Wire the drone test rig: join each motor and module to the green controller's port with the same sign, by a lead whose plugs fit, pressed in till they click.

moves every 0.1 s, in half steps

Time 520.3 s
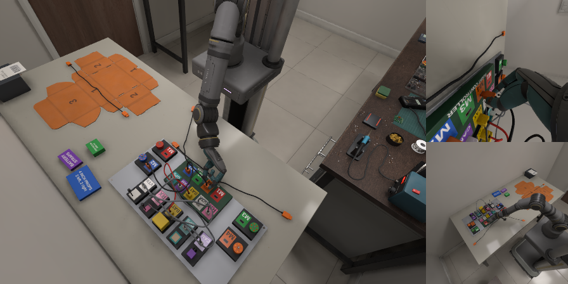C555 R504662322459570441580496440005t516526604i513551606m505538553e514566409

hold
R498504501498502496500t500511497i502488496
Rt500513496i502486495
Rt501515495i503484494
Rt501517494i503482493
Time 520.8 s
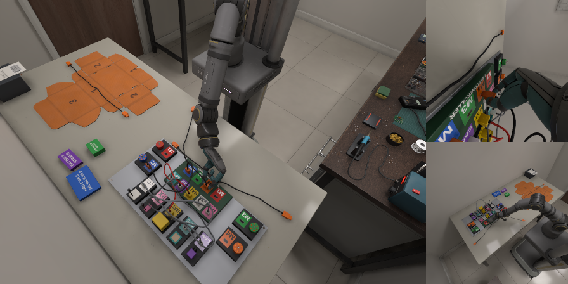C555 R504662322460570441579494439005t515526604i513550606m505538553e514566408

Rt502519493i504480492
Rt502520493i504480491
hold
R498500501
R498498501
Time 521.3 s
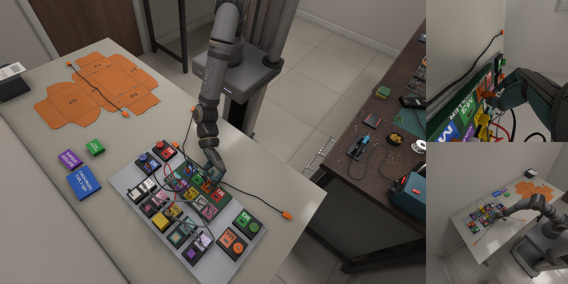C555 R504662322460570441579494439005t515526604i513550605m505538553e514566409

R498494501502496504500
R498492501501490508500
R499490503502488510500t501518494i503483494
Rt499511497i502489497
R499498503t499509497i502491497
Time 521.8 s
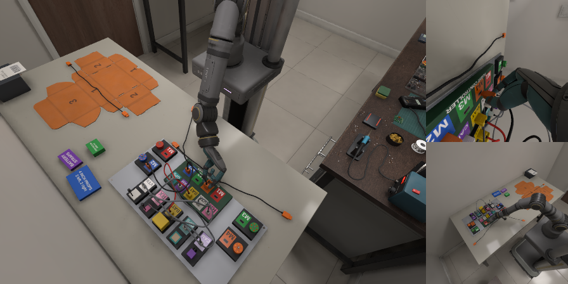C555 R504661322460569439582498443005t517526604i513550606m505538553e514565409

R498504501
R498506501
R498506501i501490497
R498506501499502498500
R498508501497502497500
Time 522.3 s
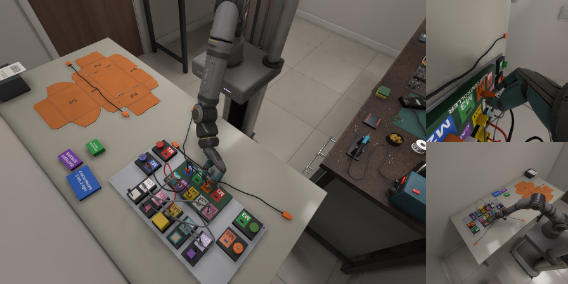C555 R504662322460569439582498443005t516526604i513550606m505538553e514566409

R496508502497504497500
Rt500511497i502488496
Rt501513496i503486495
Rt501515496i503484494
Rt502517495i503482493
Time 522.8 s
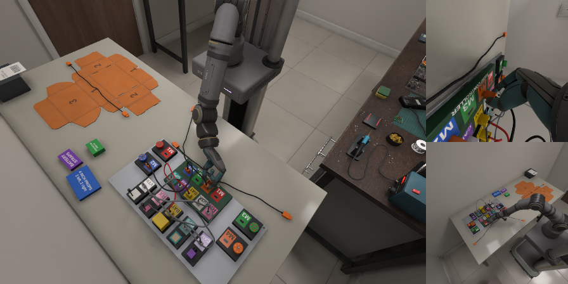C555 R504663322460568439581496442005t515526604i514550606m505538553e514567408

Rt502519493i503480491
Rt502520493i503479491
hold
Rt502523491i504477489
R496508502498502496500t503526489i506474487
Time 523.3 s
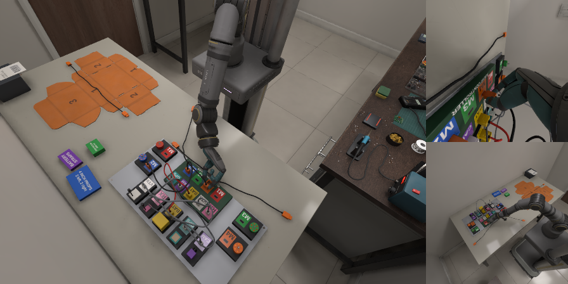C555 R503663322459568439581496442004t515527604i514550606m505538553e514567408

R494512502497506493500t503527488i505473486
R493514503493506490500
R493516505493504488500
R493516503493502488500
R493514503494502492500
